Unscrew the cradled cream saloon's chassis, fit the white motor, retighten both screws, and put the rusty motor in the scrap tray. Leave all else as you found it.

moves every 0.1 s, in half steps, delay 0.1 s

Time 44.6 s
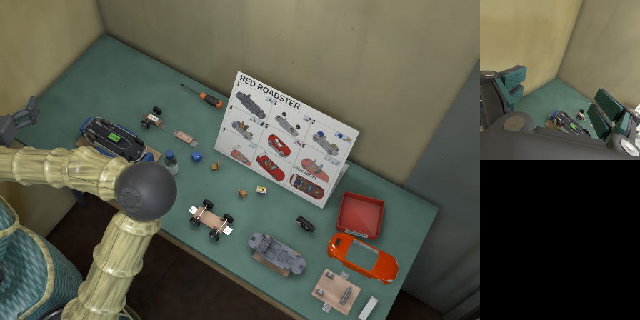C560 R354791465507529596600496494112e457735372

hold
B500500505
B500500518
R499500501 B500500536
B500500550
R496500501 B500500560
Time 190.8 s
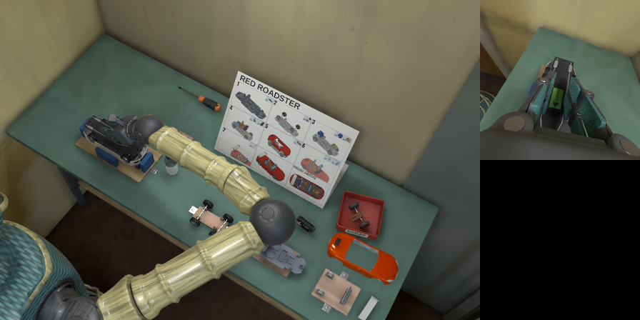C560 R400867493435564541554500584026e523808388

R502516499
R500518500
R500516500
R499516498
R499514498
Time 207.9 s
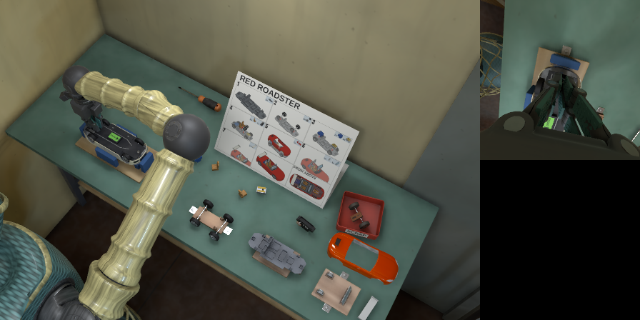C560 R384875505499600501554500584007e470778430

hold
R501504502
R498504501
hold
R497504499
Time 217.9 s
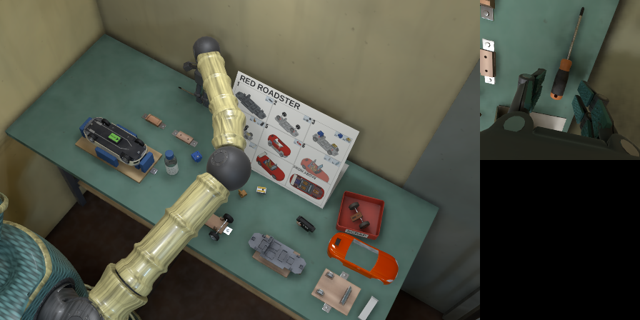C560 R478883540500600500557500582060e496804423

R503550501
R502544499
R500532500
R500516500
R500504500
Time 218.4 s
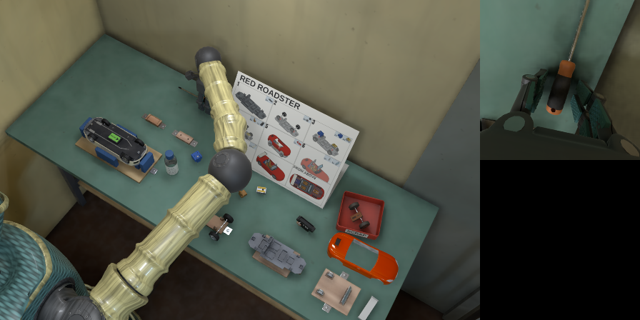C560 R478894541500600500557500582054e497809425

hold
R500500500500498500460
R500500500500498500460
R500498500500500500460
R498498501500500500462
hold
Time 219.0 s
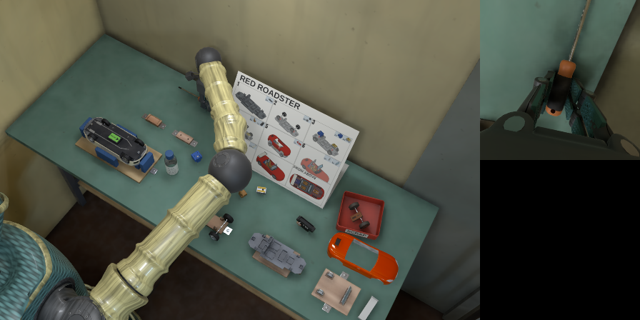C560 R478895541500600500556500583029e497810425

R499500498
hold
hold
hold
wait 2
R500478500499498498500e494482501
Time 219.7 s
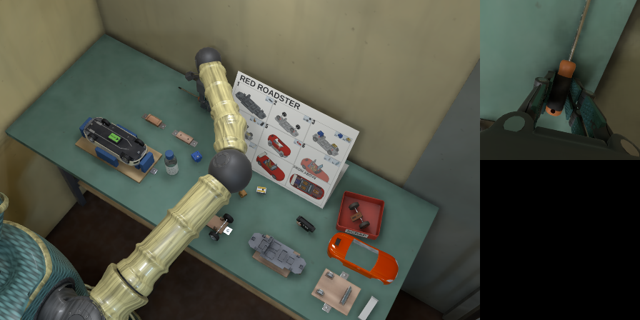C560 R478895541500600500556500583029e497810425

R498454501499496498500
R494418501498490496500
R490396498498484495500
R476384495495470489500
R457390492492456482500
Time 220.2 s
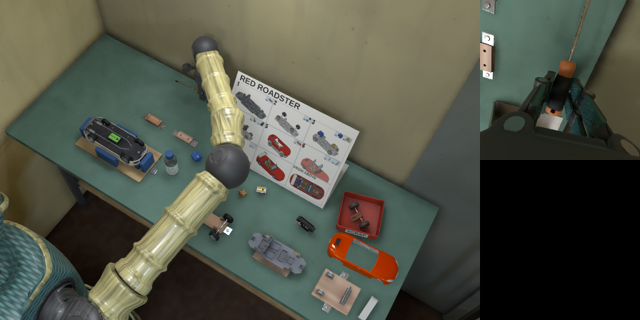C560 R478879541503600499550499587029e495801424

R434406489491440475500
R416430487493426470500
R407456486498418466500
R403478488503418468500
R400492487507420471500
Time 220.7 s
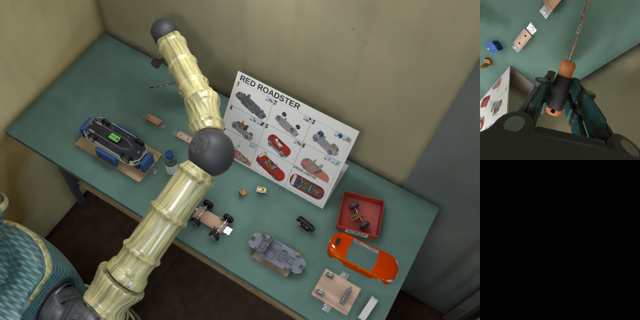C560 R459856538527596503491499600029e485784424

R402498486511422471500
R405498487517422475500
R407500488519426479500
R432508490516446486500
R459516496510468493500
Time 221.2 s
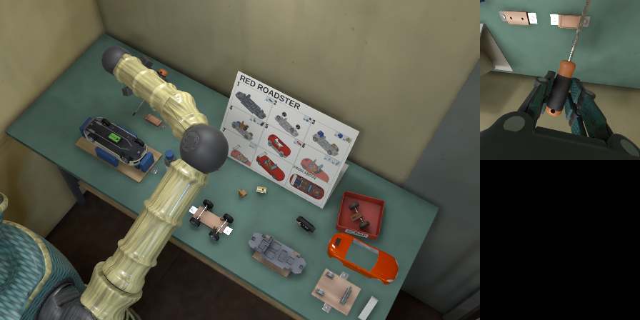C560 R433856534536584540426500567029e482773419

R484514498504486498500
R496506500
hold
R500498500500500500500
R500502500
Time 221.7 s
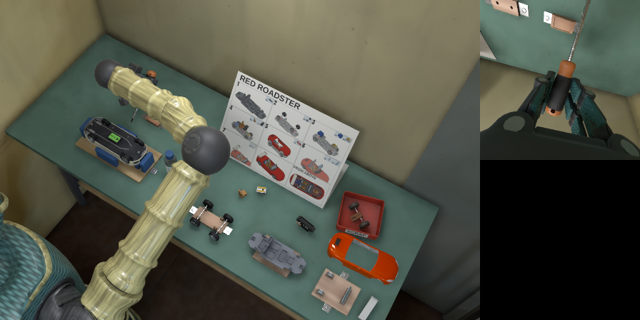C560 R427858534532581549416500555029e483773418

R498512496
R497524493500500500508
R493534490
R492540486
R488530483
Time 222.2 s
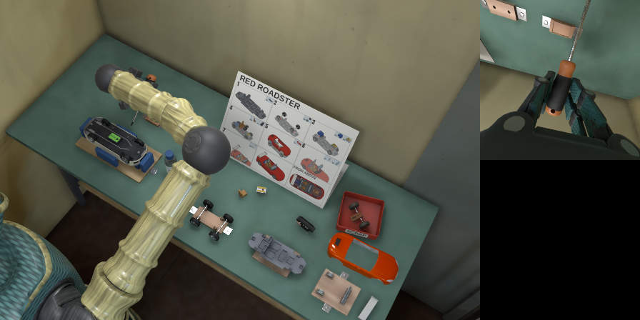C560 R427863532532581549416500555029e483774419

R488514483
R488498483495500504500
R489488485492500506500
R490482487490500507500
R488482483486500508500
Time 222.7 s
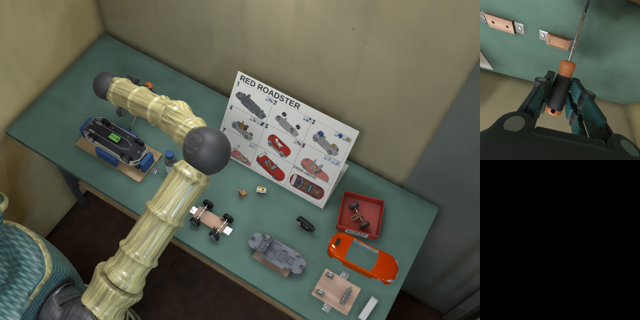C560 R424866528531582548416500555030e483775419

R490482482486500508500
R490480482484500509500
R488480481484500509500
R488480481485500511500
R487480480483500512500
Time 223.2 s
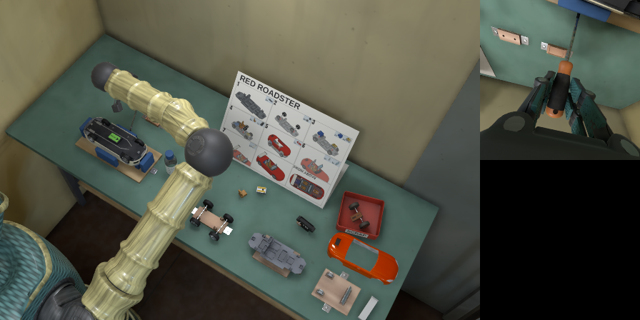C560 R421861524525589538416500555029e485774417

R487482480483500512500
R484484479482500510500
R483484477482500510500
R485486476483500512500
R485486476485500511500
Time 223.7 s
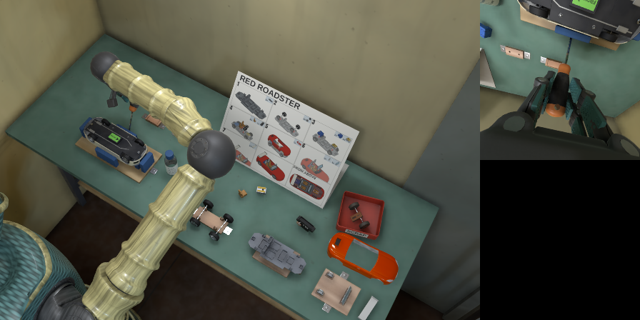C560 R417856518516596524416500555029e486774416

R485488476485500511500
R483490477482500510500
R483492477482500510500
R484494479485500511500
R487494480487500510500
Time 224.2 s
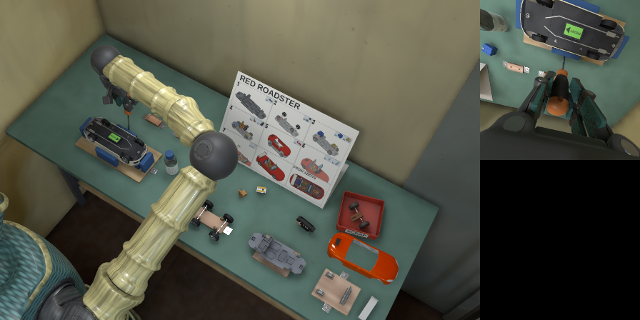C560 R413853512507599510416500555029e488776416

R487494480488500507500
R488496481488500507500
R489498485490498507500
R494500492
R498500495496500502500
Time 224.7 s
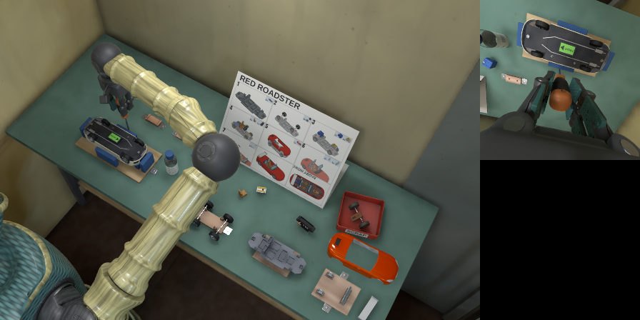C560 R410852507500600501416500554029e489778417

R498500496496500502490
hold
hold
hold
hold
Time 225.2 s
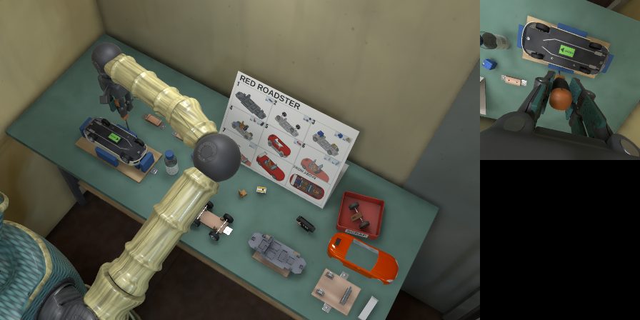C560 R410852506500600500416500554028e489779417

hold
R502484504
R504462509498498501500
R505428507500492500500
R504408494502484499500
R518418457502476499500
